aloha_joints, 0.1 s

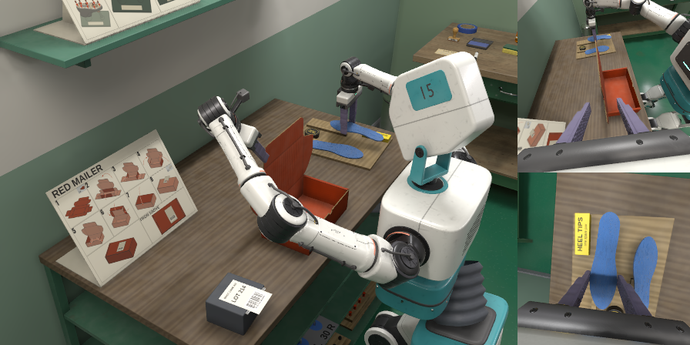R joints 113 46 -123 36 -74 92 -14, 551 -570 73, 1 -11 -99, -1 99 -11, 63. L joints 129 37 -101 61 146 -94 127, 507 150 325, 2 -64 -76, -100 -3 0, 62. Torso joints 199. Base. Camera -224 1209 1106, 47 -69 -55, -83 -56 0
[2.253, 0.649, -1.762, 1.058, 2.553, -1.644, 2.217, 0.48, 1.977, 0.801, -2.152, 0.634, -1.292, 1.602, -0.251, 0.49, 0.199, 0.000, 0.000, 0.000]

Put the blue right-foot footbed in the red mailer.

[2.252, 0.649, -1.762, 1.058, 2.553, -1.643, 2.216, 0.48, 2.016, 0.731, -2.139, 0.497, -1.299, 1.698, -0.321, 0.47, 0.199, 0.000, 0.000, 0.000]
